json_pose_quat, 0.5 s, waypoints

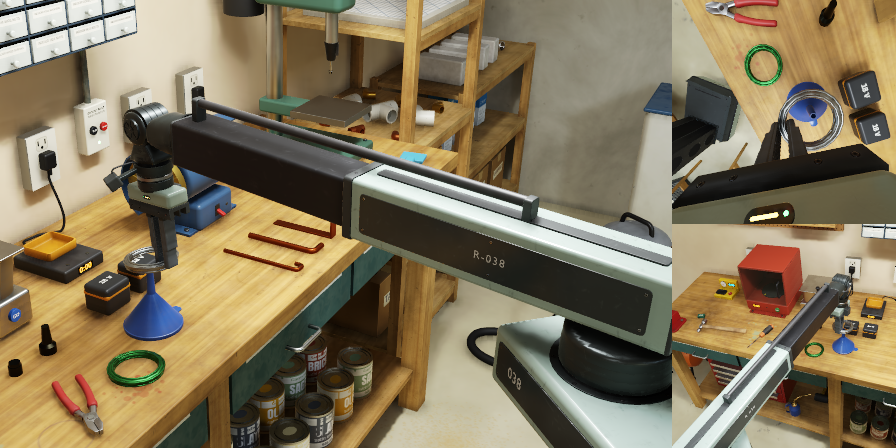R 517 -696 163, -6 8 -100, 55 -83 -10, 13. Camera 675 769 938, -28 -86 -43, -95 30 2
{"arm": {"position": [0.517, -0.696, 0.163], "rotation": [0.045, -0.956, -0.290, 0.016], "gripper": 0.013}}

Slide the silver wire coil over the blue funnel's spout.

{"arm": {"position": [0.517, -0.696, 0.116], "rotation": [0.043, -0.958, -0.284, 0.014], "gripper": 0.000}}
